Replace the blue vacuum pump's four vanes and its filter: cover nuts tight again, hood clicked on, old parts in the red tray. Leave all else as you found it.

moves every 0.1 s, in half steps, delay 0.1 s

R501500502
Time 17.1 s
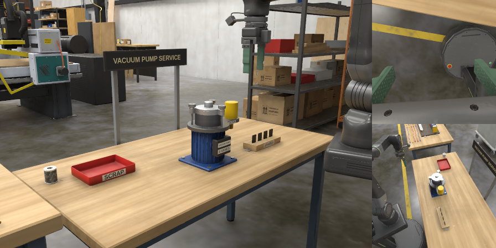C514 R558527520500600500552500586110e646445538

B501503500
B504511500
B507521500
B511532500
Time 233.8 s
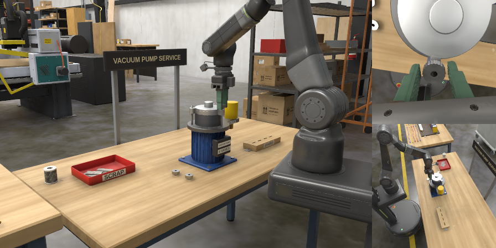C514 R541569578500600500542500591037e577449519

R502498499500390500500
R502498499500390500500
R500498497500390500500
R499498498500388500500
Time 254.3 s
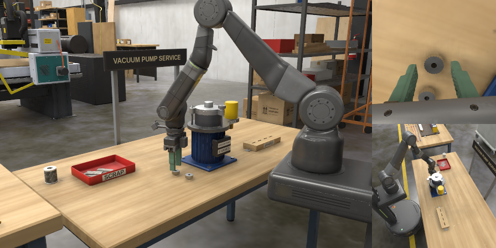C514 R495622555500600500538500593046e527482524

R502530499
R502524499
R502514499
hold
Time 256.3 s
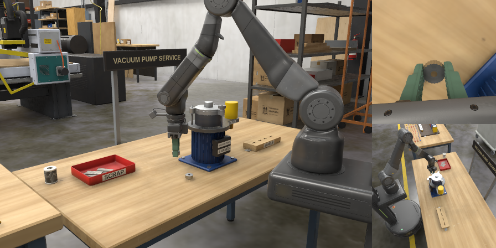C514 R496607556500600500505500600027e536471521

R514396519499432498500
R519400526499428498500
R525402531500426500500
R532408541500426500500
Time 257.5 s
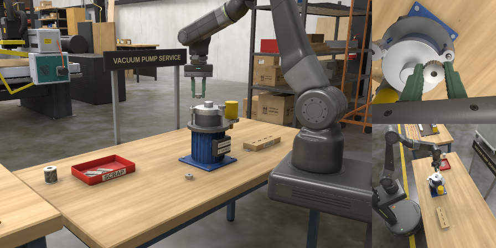C514 R520559588500600499400500502027e568454525

R559504580500448500500
R548514562502460499500
R531526539502472499500
R515530517503484500500
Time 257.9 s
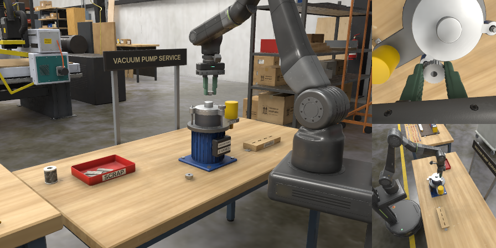C514 R532561605500600499407500465027e570456534

R505530504
R500516497500500500500
R500504497
hold
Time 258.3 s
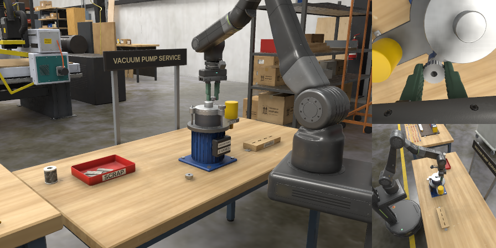C514 R534567608500600500409500458027e569458537

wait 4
R499498496
hold
hold
hold
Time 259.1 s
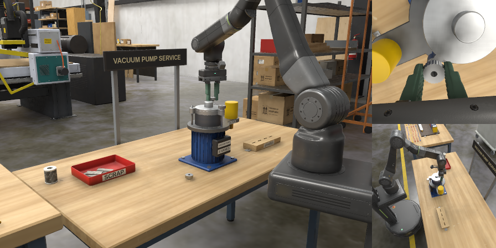C514 R533567607500600500409500458027e568458537

R500500500
R500502500501502502500
R502506499501506502500
R502508496500516500500
R500506497500538500500
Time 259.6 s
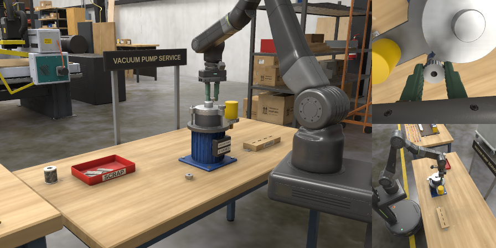C514 R533567608500600500408500460027e568459538

R500504497500564500500
R500502497500586500500
R500502497500600500500
R500502497500604500500
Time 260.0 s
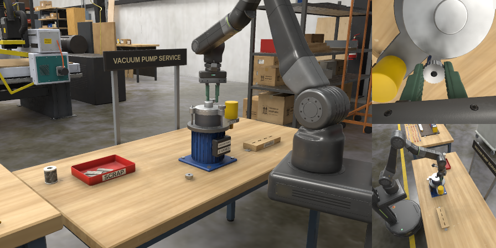C514 R533569608500600500400500503027e568459538

R500502497500604500500
R500502497500604500500
R500502497500606500500
R500502497500606500500
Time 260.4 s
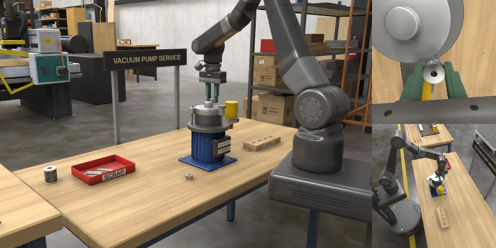C514 R533569608500600500431500572027e568459538

R500502497500604500500
R500502497500604500500
R500502497500604500500
R500502497500604500500
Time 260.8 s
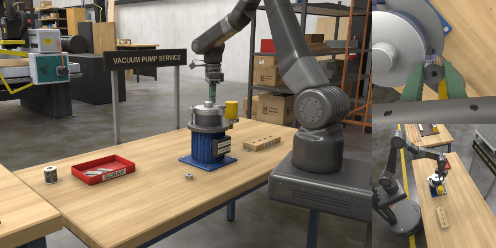C514 R533569608500600500502500600027e568459538

R500502497500606500500
R500502497500606500500
R500502497500604500500
R500502497500604500500
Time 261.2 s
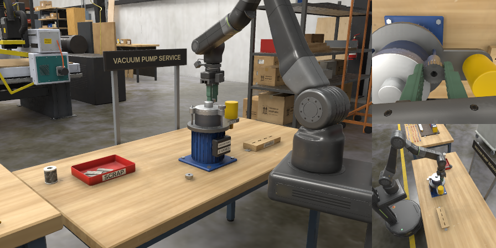C514 R533569608500600500572500569027e568459538

R500502497500604500500
R500502497500606500500
R500502497500606500500
R500502497500604500500
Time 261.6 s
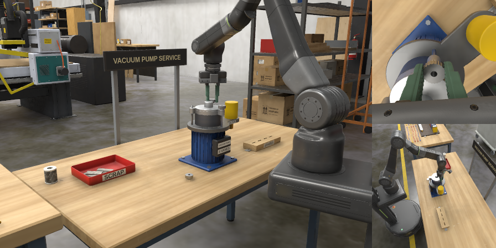C514 R533569608500600500600500498027e568459538

R500502497500604500500
R500502497500604500500
R500502497500604500500
R500502497500606500500
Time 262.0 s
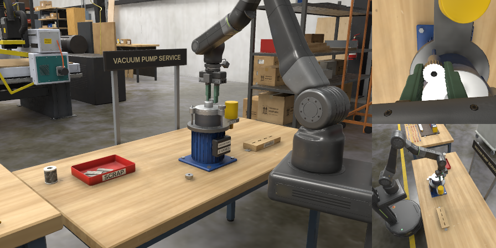C514 R533569608500600500570500428027e568459538

R500502497500606500500
R500502497500604500500
R500502497500604500500
R500502497500604500500
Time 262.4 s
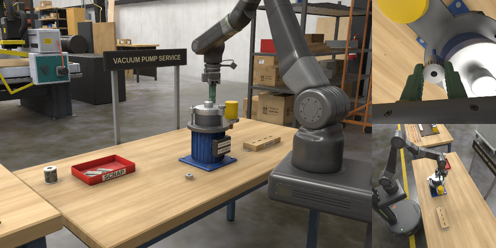C514 R533569608500600500499500400027e568459538

R500502497500598500500
R500502497500562500500
R500502497500522500500
R500502497500504500500
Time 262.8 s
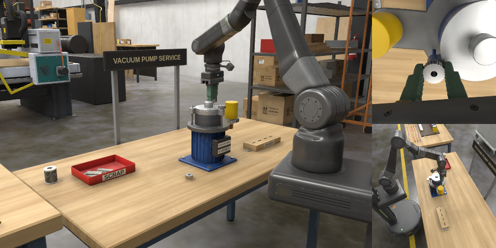C514 R533569608500600500438500421027e568459538

hold
hold
R500498497500500500500
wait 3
R500500497500500500510
R500502497500502500500
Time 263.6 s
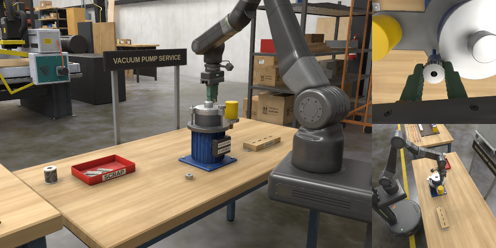C514 R533569608500600500436500423027e568459538

R500502497500500500500
R500502497500490500500
R500498497500452500500
R500498497500412500500
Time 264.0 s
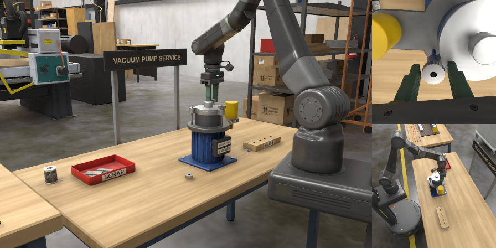C514 R533569608500600500442500419037e568459538

R502498499500392500500
R502498499500388500500
R502498499500388500500
R500498497500390500500
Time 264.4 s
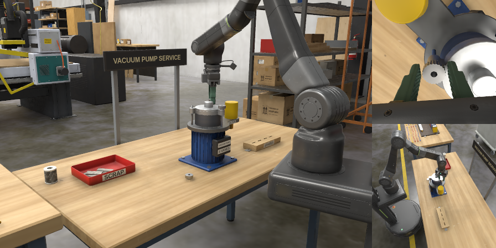C514 R533569608500600500517500402037e568459538

R500498497500390500500
R500498497500390500500
R500498497500388500500
R500498497500388500500
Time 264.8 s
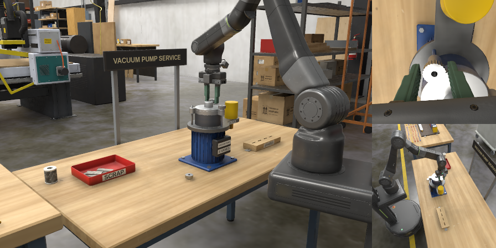C514 R533569608500600500584500446037e568459538

R502498499500390500500
R502498499500390500500
R502498499500390500500
R500498497500388500500
